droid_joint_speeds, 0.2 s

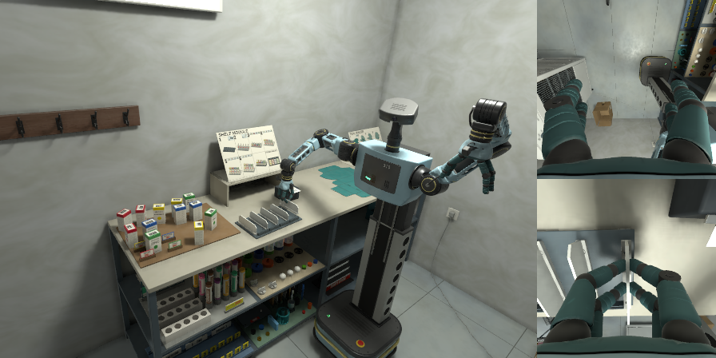R joints 92 113 -117 121 -104 71 8, 262 -478 78, -3 -1 -100, -100 -5 3, 0, tips 18 -5 129, 19 8 131, -19 8 130, -19 -5 130. L joints 5 144 8 71 -39 115 -96, 341 438 582, 0 0 -100, 0 -100 0, 112, tips 19 66 131, 19 -66 131, -19 -66 131, -19 66 131. Torso joints 789. Base. Camera 1436 792 969, -58 -71 -40, -79 61 6

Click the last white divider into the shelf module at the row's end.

[-0.02, -0.07, -0.07, -0.05, -0.02, -0.09, 0.04, 1.00, 0.000, 0.000, 0.000, 0.000, 0.000, 0.000, 0.000, 0.000, 0.000, 0.000, 0.000, 0.000, 0.00, 0.00, 0.00, 0.00, 0.00, 0.00, 0.00, 0.00, 0.000, 0.000, 0.000, 0.000, 0.000, 0.000, 0.000, 0.000, 0.000, 0.000, 0.000, 0.000, 0.000, 0.000, 0.000, 0.00]
